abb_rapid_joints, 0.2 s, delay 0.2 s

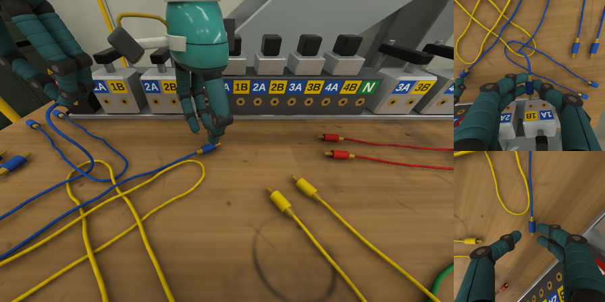R joints 95 28 -84 94 90 -79 53, 402 33 55, -1 -1 -100, 84 54 -2, 25, tips 0 -22 146, 12 20 147, -12 20 147. L joints 93 72 -86 116 96 -77 -37, 409 225 109, 0 0 -100, 16 99 0, 6, tips 0 13 144, 12 -9 146, -12 -11 146. Torso joints 482. Base. Head 0 43. Camera 191 1 203, 73 0 -68, 0 -100 0
T_ROB_R: MoveAbsJ [94.9,27.5,-83.7,93.5,89.7,-79.3,52.5], vmax, fine, tool0;
T_ROB_R: g_MoveTo 24.9;
T_ROB_R: Set_thumb [0.0,-21.9,145.5];
T_ROB_R: Set_index [11.5,20.1,146.8];
T_ROB_R: Set_middle [-11.5,20.1,146.8];
T_ROB_L: MoveAbsJ [93.3,71.9,-85.8,115.6,95.8,-76.6,-36.7], vmax, fine, tool0;
T_ROB_L: g_MoveTo 6.3;
T_ROB_L: Set_thumb [0.0,13.0,144.5];
T_ROB_L: Set_index [11.5,-9.3,145.8];
T_ROB_L: Set_middle [-11.5,-11.4,146.0];
Set_torso [482.3];
Set_base [0.0,0.0,0.0];
Set_head [0.0,43.0];

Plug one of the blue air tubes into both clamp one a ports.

T_ROB_R: MoveAbsJ [94.3,26.9,-84.1,93.0,88.9,-78.7,52.5], vmax, fine, tool0;
T_ROB_R: g_MoveTo 25.7;
T_ROB_R: Set_thumb [0.0,-21.9,145.6];
T_ROB_R: Set_index [11.5,20.4,146.9];
T_ROB_R: Set_middle [-11.5,20.4,146.9];
T_ROB_L: MoveAbsJ [93.1,72.8,-85.7,115.7,96.4,-76.8,-35.6], vmax, fine, tool0;
T_ROB_L: g_MoveTo 0.0;
T_ROB_L: Set_thumb [0.0,-14.1,129.1];
T_ROB_L: Set_index [11.5,10.9,135.3];
T_ROB_L: Set_middle [-11.5,10.0,135.3];
Set_base [0.1,0.0,0.0];
Set_head [0.1,42.9];
